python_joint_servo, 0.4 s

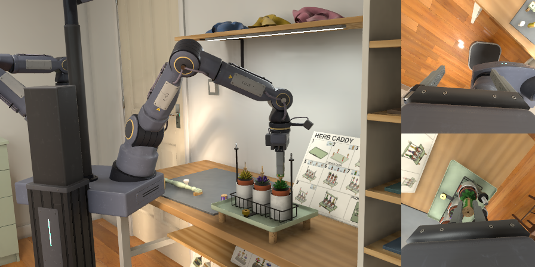R joints -52 -26 -119 85 -32 64 20, 96 -669 210, 0 0 -100, -99 -12 0, 23. L joints -34 -27 -18 127 -27 87 22, 220 269 338, 0 0 -100, 0 -100 0, 110. Torso joints 554. Base. Camera -1239 -980 564, 90 39 -17, 39 -92 -4
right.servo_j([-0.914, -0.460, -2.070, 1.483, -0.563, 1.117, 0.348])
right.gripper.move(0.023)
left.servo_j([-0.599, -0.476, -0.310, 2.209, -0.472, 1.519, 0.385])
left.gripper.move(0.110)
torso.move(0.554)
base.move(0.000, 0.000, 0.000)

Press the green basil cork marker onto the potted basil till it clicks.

right.servo_j([-0.897, -0.445, -2.055, 1.476, -0.547, 1.135, 0.335])
right.gripper.move(0.000)
left.servo_j([-0.599, -0.476, -0.309, 2.208, -0.472, 1.520, 0.386])
